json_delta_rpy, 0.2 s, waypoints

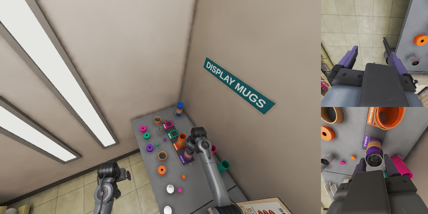R 506 -311 992, 0 0 -100, 58 -81 0, 55. L 432 167 1009, 0 0 -100, 0 -100 0, 94. Base. Head -15 48. Camera 236 -20 1798, 64 -17 -75, -25 -97 0

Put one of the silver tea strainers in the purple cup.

{"right": {"rotation": {"roll": -0.1, "pitch": 0.0, "yaw": 0.0}, "grip": 0.64}, "left": {"position": {"x": 0.0, "y": 0.0, "z": 0.1}}}
